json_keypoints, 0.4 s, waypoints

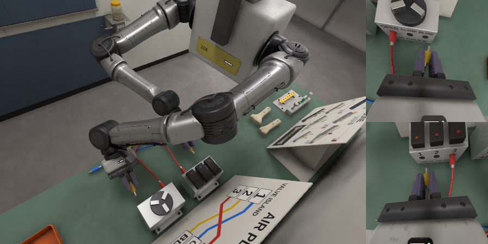R 387 142 80, 5 76 -65, 100 -7 -1, 12. L 623 108 76, 15 75 -65, 98 -20 0, 13. Base. Camera 722 325 714, -50 -34 -80, -67 73 11
{"right": {"points": [381.4, 50.1, 157.4, 371.1, 142.7, 80.0, 403.5, 140.4, 79.8]}, "left": {"points": [604.3, 18.6, 153.2, 638.6, 105.2, 75.7, 606.5, 111.7, 75.7]}, "base": [0.0, 0.0, 0.000]}

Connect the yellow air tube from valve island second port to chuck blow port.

{"right": {"points": [396.7, 62.3, 132.1, 401.8, 156.3, 57.0, 421.5, 153.1, 57.0]}, "left": {"points": [603.2, 29.0, 132.2, 628.6, 119.0, 56.3, 608.9, 122.4, 56.4]}}
